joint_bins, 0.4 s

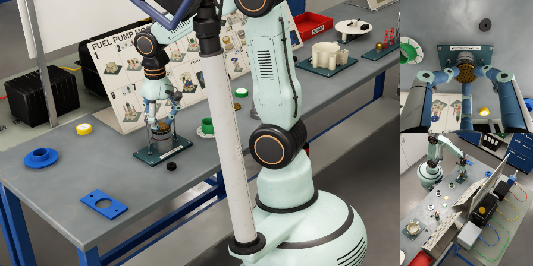R joints -18 -8 121 -4 56 -41, 318 98 98, 0 1 -100, 50 87 0, 32, tips 0 -24 144, 20 12 144, -22 12 145. Torso joints 144. Base. Camera -821 972 910, 64 -57 -51, -69 -72 -5

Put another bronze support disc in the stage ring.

128 128 128 128 127 128 30 128 112 135 146 138 139 110 138 139 128 128 128 128
